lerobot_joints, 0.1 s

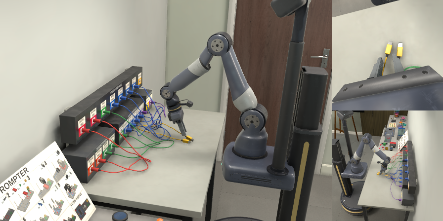R joints 6 35 97 -6 70 169, 387 -58 40, -37 -6 -93, -14 99 -1, 29. Torso joints 422. Base. Camera 92 1609 758, 21 -92 -34, -97 -24 3
{"j1.pos": 6.3, "j2.pos": 34.6, "j3.pos": 97.3, "j4.pos": -5.9, "j5.pos": 69.6, "j6.pos": 169.0, "grip.pos": 26, "t1.pos": 421.9, "forward.pos": 0.0, "left.pos": 0.0, "turn_left.pos": 0.0}

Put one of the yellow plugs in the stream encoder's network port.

{"j1.pos": 6.6, "j2.pos": 33.3, "j3.pos": 99.6, "j4.pos": -5.3, "j5.pos": 68.7, "j6.pos": 170.5, "grip.pos": 26, "t1.pos": 421.9, "forward.pos": 0.2, "left.pos": 0.0, "turn_left.pos": 0.0}
